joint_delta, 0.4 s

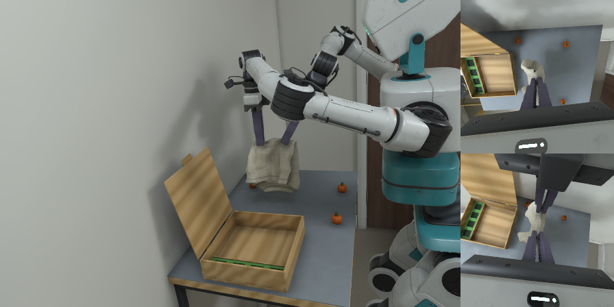R joints 130 0 -96 98 -82 79 90, 421 93 260, 50 6 -87, 14 -99 1, 7. L joints 113 21 -91 75 -71 102 64, 504 102 258, 0 -1 -100, 14 -99 1, 6. Torso joints 304. Base. Camera 120 1075 609, 43 -83 -34, -90 -41 -14

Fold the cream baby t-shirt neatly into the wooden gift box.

R487487513477494487423500 L505556499533503499547501 B500500500
